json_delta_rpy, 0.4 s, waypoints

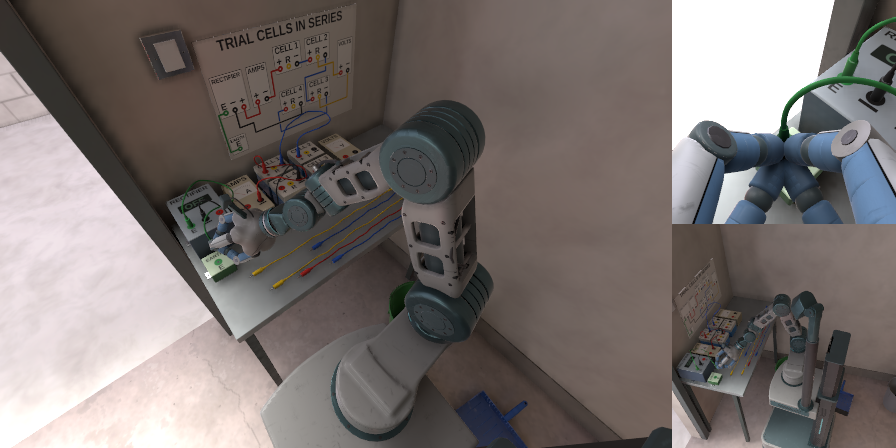R 495 118 134, 53 63 -56, 31 -77 -56, 2, tips 0 -13 156, 13 0 156, 0 8 154, -8 0 154. Base. Head -34 50. Camera 4 120 696, 53 -36 -77, -56 -83 0

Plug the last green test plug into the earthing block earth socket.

{"arm": {"position": {"x": 21.9, "y": 13.2, "z": -49.4}, "rotation": {"roll": 5.2, "pitch": -1.7, "yaw": -0.9}, "grip": 0.00, "thumb": {"thumb_x": 0.0, "thumb_y": 29.5, "thumb_z": -21.6}, "index": {"index_x": -42.5, "index_y": 0.0, "index_z": -37.8}, "middle": {"middle_x": 0.0, "middle_y": -36.5, "middle_z": -33.2}, "ring": {"ring_x": 37.6, "ring_y": 0.0, "ring_z": -34.5}}}
